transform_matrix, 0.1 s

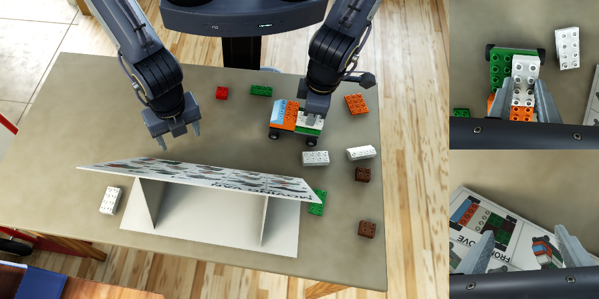R 513 -159 113, 0 0 -100, -42 91 0, 72. L 452 156 96, 0 0 -100, 97 -25 0, 25. Base. Camera 895 -20 773, -47 -5 -88, 0 100 -5
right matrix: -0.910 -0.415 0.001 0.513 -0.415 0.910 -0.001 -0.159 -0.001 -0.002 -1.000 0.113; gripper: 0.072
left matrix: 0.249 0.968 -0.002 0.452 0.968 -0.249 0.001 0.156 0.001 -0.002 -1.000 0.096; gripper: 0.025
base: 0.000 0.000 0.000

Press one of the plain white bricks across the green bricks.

left matrix: 0.249 0.969 -0.002 0.453 0.969 -0.249 0.001 0.155 0.000 -0.002 -1.000 0.092; gripper: 0.014
